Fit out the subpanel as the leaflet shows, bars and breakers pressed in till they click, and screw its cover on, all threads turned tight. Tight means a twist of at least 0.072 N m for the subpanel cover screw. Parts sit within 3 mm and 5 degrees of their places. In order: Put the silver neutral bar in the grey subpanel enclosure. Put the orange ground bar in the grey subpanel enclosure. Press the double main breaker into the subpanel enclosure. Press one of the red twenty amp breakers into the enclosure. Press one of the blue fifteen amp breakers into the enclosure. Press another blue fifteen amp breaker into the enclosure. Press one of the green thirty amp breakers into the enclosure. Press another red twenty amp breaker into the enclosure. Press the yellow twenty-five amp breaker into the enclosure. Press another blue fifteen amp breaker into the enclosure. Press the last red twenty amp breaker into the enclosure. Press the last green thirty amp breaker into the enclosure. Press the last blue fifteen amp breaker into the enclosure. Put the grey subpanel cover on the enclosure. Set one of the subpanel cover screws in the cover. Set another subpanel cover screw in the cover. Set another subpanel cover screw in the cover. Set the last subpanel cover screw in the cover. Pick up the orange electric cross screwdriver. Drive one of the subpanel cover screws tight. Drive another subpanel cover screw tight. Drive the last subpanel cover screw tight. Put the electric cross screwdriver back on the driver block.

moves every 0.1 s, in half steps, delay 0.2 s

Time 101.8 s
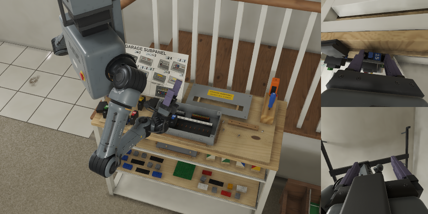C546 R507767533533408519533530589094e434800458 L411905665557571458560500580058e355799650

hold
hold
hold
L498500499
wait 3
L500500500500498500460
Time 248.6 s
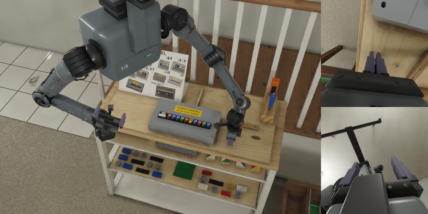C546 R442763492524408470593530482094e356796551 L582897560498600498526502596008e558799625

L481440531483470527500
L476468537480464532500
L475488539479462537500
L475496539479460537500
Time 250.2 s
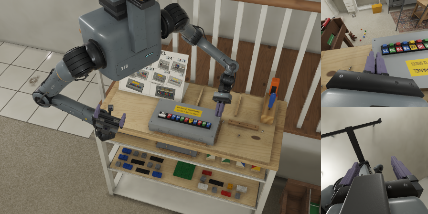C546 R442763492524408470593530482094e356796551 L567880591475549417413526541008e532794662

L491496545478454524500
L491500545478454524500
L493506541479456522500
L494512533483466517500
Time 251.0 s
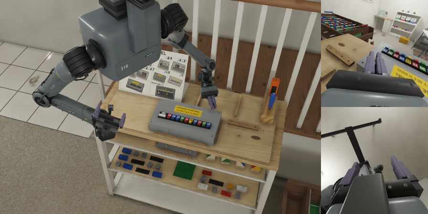C546 R442763492524408470593530482094e356796551 L563881608519521404402501481008e514800661

hold
hold
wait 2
L523502494
L546508491
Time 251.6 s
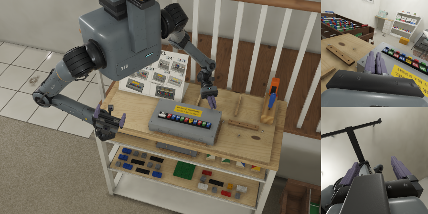C546 R442763492524408470593530482094e356796551 L563881608519521404402500481008e514800661

L547514489
L529518493
L511514498
L504506501
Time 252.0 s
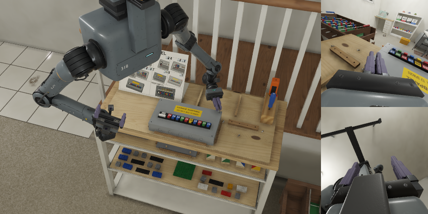C546 R442763492524408470593530482094e356796551 L572884606519521404402500481008e526801656

hold
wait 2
L500502500
L500504500
L500504500
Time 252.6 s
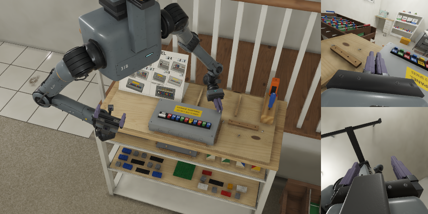C546 R442763492524408470593530482094e356796551 L572885606519521404402500481008e528801656

L500504500
L500506500
hold
L501502498
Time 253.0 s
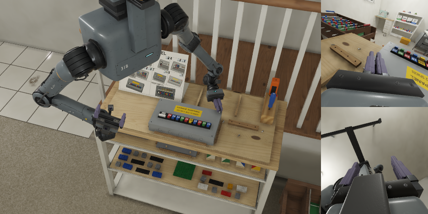C546 R442763492524408470593530482094e356796551 L572886606519521404402500481008e529801655

hold
L500500500
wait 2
L500502500
L500504500
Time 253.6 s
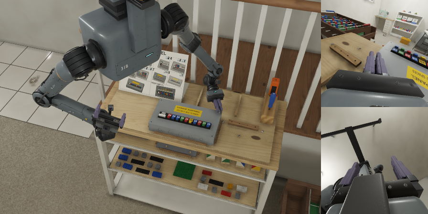C546 R442763492524408470593530482094e356796551 L572886606519521404402500481008e529801654

hold
hold
hold
L500502500
L500504500
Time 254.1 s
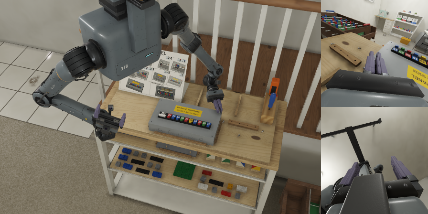C546 R442763492524408470593530482094e356796551 L572887606519521404402500481008e530801654

L500504500
hold
hold
hold
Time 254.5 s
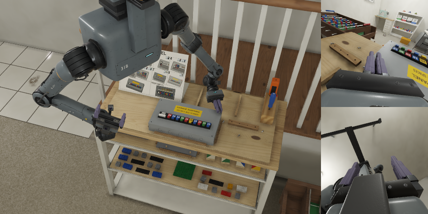C546 R442763492524408470593530482094e356796551 L572888606519521404402500481008e531801654

L500500500500500500512
hold
hold
hold
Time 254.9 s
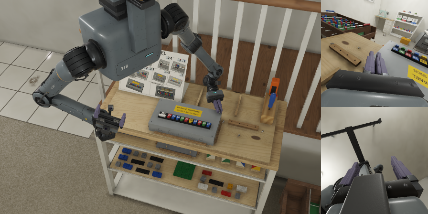C546 R442763492524408470593530482094e356796551 L572888606519521404402500481008e531801653

hold
hold
L500488497
L500468497500502497500
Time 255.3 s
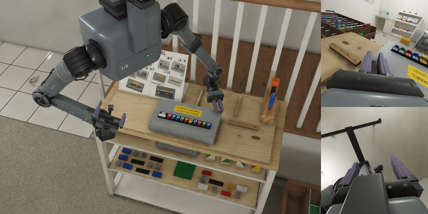C546 R442763492524408470593530482094e356796551 L572888606519521404402500481020e531801653

L499460502502510487505
L499466502502520472500
L500476497502528462500
L499486494502532455500
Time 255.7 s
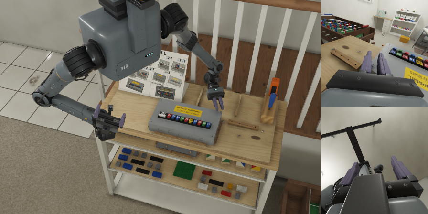C546 R442763492524408470593530482094e356796551 L572881606514521403401511488020e527799658

L499492494502532452500
L498494496503534453500
L498494496503534453500
L500494497503534453500
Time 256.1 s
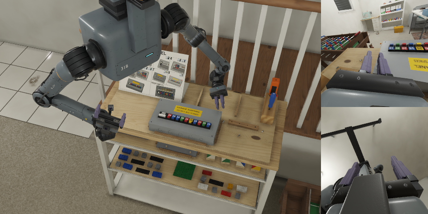C546 R442763492524408470593530482094e356796551 L571878605497521402412545513023e538794660

L497496498503534453500
L498498499503534453500
L500500500505532455500
L501500498505532455500
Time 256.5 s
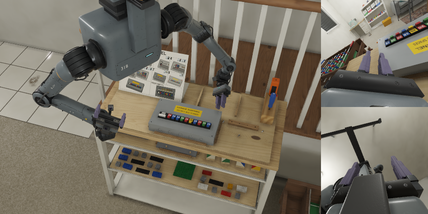C546 R442763492524408470593530482094e356796551 L571877604480528406439572534025e545788661

L500502500503534453500
L501504498504534452500
L501506498504534452500
L503506500503534453500
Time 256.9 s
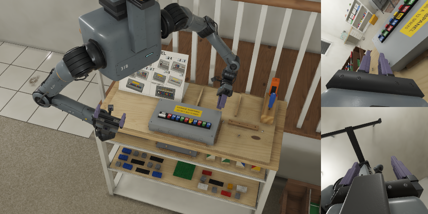C546 R442763492524408470593530482094e356796551 L571878604470538413474585546025e549783663

L506504499503532453500
L504504501503532453500
L503504500505534455500
L506504499505534455500
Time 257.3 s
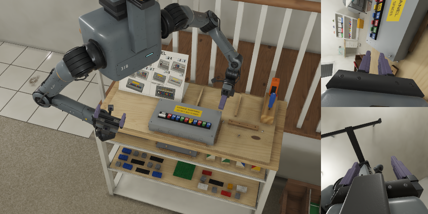C546 R442763492524408470593530482094e356796551 L572879604466555424523584549025e552775667

L507504500503534453500e518462510
L504504501502534455500
L506504499500538458500
L504504498499542463500
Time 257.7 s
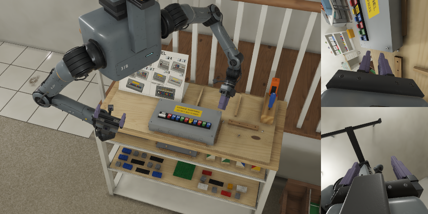C546 R442763492524408470593530482094e356796551 L573880604469569435563567540025e556767669

L504502498499546467500
L503502500500550473500
L502502501500552476500
L503502502499554477500
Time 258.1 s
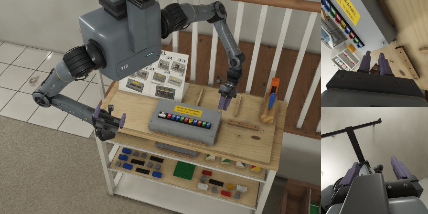C546 R442763492524408470593530482094e357796551 L574881603466577446587548512025e562763666

L503502502498554479500
L503502500498554479500
L502502501501554478500
L503500502501552478500
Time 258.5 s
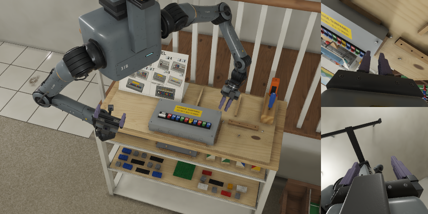C546 R442763492524408470593530482094e357796551 L575881604460582460591532474025e567762660

L504500501498552479500
L506502502498554479500
L506504499499554477500
L506506499499554477500
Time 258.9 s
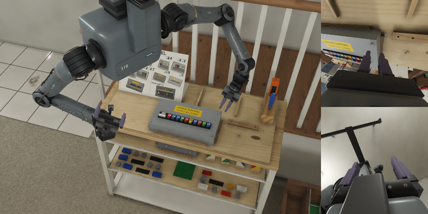C546 R442763492524408470593530482094e357796551 L575881604461588474580518443025e570762658

L507510500499552477500
L507512500499552477500
L507512500499554480500
L508514499499554480500
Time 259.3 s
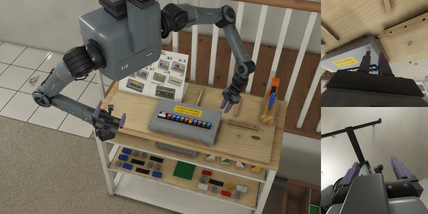C546 R442763492524408470593530482094e357796551 L577883604470595489548505412025e572763655

L510516500499552477500
L508516499497552476500
L510514497498554479500
L510514497498554479500
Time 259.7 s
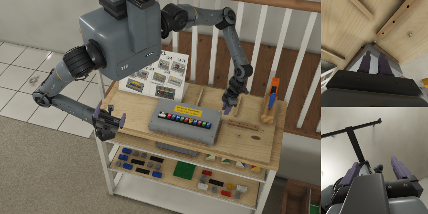C546 R442763492524408470593530482094e357796551 L579887604484599498509499400025e572764653

L508512496498546479500
L506510499499534484500
L506506499500522490500
hold
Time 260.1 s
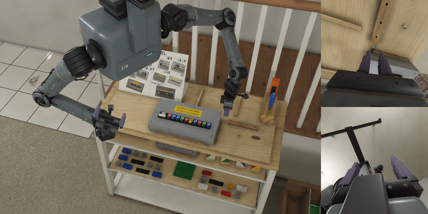C546 R442763492524408470593530482094e357796551 L581889603498600500474499404025e572765653

hold
L500500500500500500500
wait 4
L500516500
L500532500
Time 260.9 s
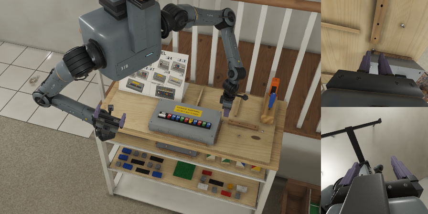C546 R442763492524408470593530482094e356796551 L581890603500600500470500405025e571765653

L497540500
L498542499
L500542500
L500542500
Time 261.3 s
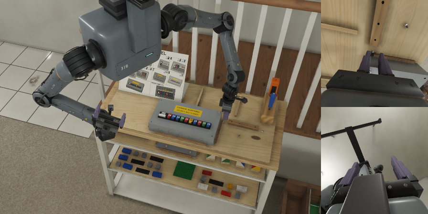C546 R442763492524408470593530482094e356796551 L581897603500600500470500405025e570770652

L500538500
L500532500
L500522500
L500510500
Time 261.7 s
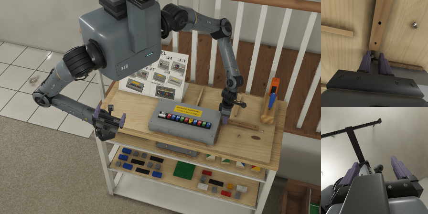C546 R442763492524408470593530482094e357796551 L581906603500600500470500405025e567777649

hold
hold
L500500500500500500492
hold
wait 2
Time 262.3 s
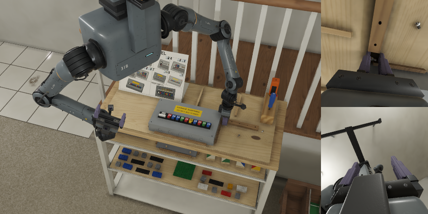C546 R442763492524408470593530482094e357796551 L581908603500600500470500405025e567779648

L500500500500500500493
hold
hold
hold
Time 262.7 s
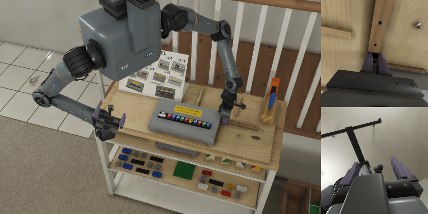C546 R442763492524408470593530482094e356796551 L581908603500600500470500405016e567779648

L500500500500500500493
hold
L500486500
L500462500
L501440498
L502426494500498500500
L505444479500490500500
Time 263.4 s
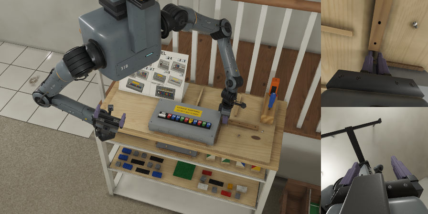C546 R442763492524408470593530482094e356796551 L581904603500600500470500405016e568776649

L511482456499480502500
L514518432499470502500
L517538419502464501500
L515550430500470500500
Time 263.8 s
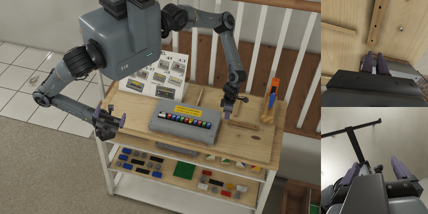C546 R442763492524408470593530482094e356796551 L582893598500600500477500403016e570771650

L508554457500482500500
L503548485501492498500
L502532497
L502516501
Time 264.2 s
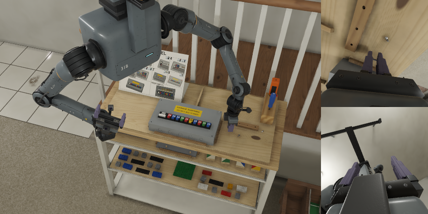C546 R442763492524408470593530482094e357796551 L585903584499600500498500400016e567785638

hold
hold
hold
L499500502500500500511
hold
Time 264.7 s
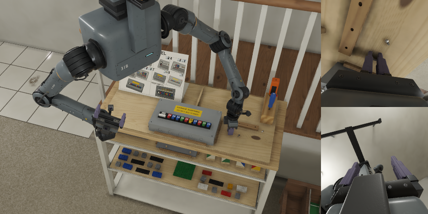C546 R442763492524408470593530482094e357796551 L586908584500600500499500400016e566788636

L500500500
hold
hold
hold
L500498500
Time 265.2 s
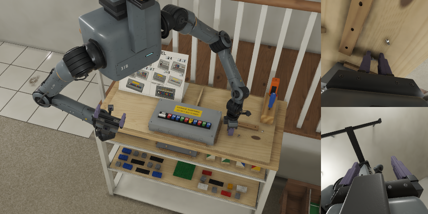C546 R442763492524408470593530482094e356796551 L586908584500600500499500400027e566787636

L500484500
L500470500
L502466501
L500470500
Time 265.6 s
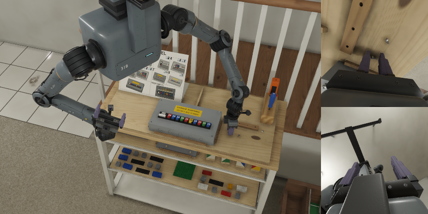C546 R442763492524408470593530482094e356796551 L586904583500600500499500400027e567786637

L498484499
L500496500
hold
hold
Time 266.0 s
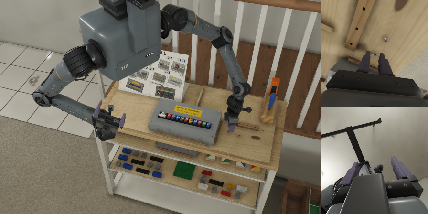C546 R442763492524408470593530482094e356796551 L586900584500600500499500400027e568783639

hold
B505503497
B512508493
B521513489
B530518485
B538523481
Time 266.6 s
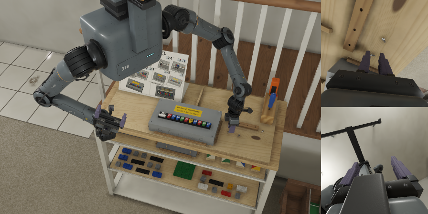C546 R444763491524408470593531481094e359796551 L588901582500600500498500400027e571783637

B544527478
B549530475
B553532473
B555533472
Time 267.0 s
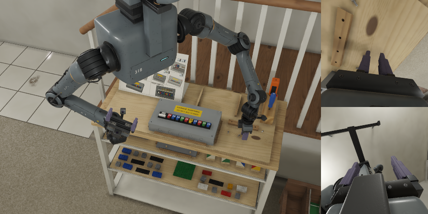C546 R459763484522408468592531475094e381796550 L608900565500600500492500400027e599783619

B556534471
B556534471
B554533472
B551531474
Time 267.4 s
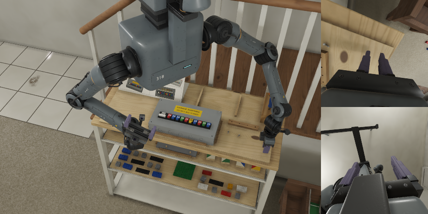C546 R478763474519408467589531467094e405796545 L634900540500600500483500401027e629783595

B547528476
B541525479
B534521483
B526516487
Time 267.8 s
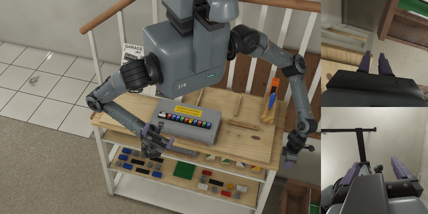C546 R492763464517408465587530460094e422796541 L653900519500600500476500403027e648783578

B518511490
B510506495
hold
hold
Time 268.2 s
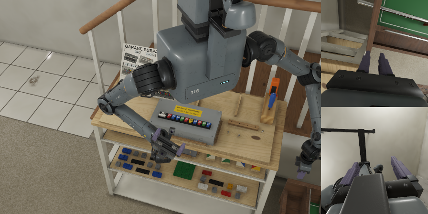C546 R500763457515408465585530457094e434796538 L663900505500600500472500404027e661783564

hold
hold
hold
hold
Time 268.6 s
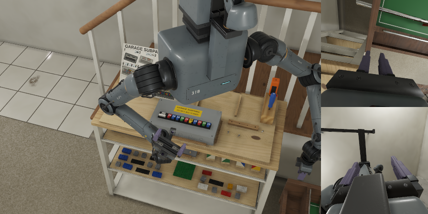C546 R501763457515408465585530457094e435796538 L663900505500600500472500404027e662783563

L485500514500492500497
L469500534500482500500
L447500558500472500500
L432500572500462500500
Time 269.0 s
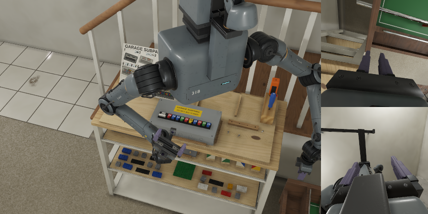C546 R501763457515408465585530457094e435796537 L661900507500600500476500403027e662783566

L423500582500456500500
L420500586500454500500
L416500588500454500500
L416500588500454500500
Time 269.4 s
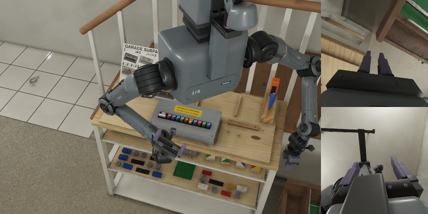C546 R501763457515408465585530457094e435796537 L646900523500600500506500400024e661778579

L416500588500454500500
L419500587500454500500
L417500586499454502500
L417500586499454502500
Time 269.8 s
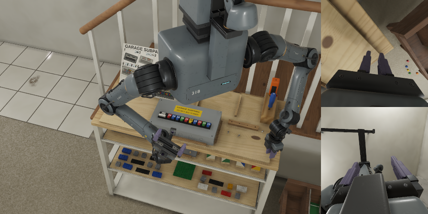C546 R501763457515408465585530457094e435796537 L627900543500600500540500409024e658775590

L416500588500454500500
L416498588500454500500
L416500588500454500500
L419500587498454499500
